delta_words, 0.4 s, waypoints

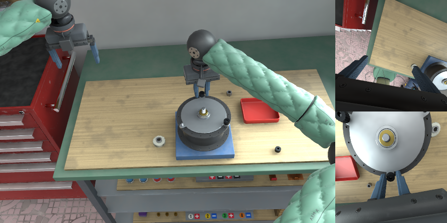R 55 773 709, 0 100 0, -99 1 -14, 24. L -334 607 721, 0 100 0, 99 0 10, 110. Camera 930, -6 77 63, 100 8 0

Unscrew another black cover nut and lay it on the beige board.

R right 1 down 1 away 1 cw 51 L away 1 tipaway 0
